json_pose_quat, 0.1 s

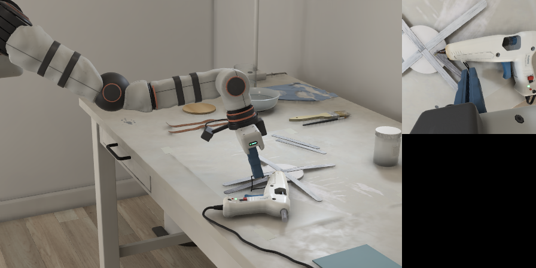R 561 -419 46, 22 -19 -96, -34 -93 10, 3. Camera -146 -1646 631, 40 86 -33, 91 -42 0
{"arm": {"position": [0.561, -0.419, 0.046], "rotation": [0.074, 0.975, -0.167, 0.125], "gripper": 0.003}}

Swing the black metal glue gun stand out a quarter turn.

{"arm": {"position": [0.562, -0.415, 0.046], "rotation": [0.064, 0.960, -0.242, 0.125], "gripper": 0.000}}
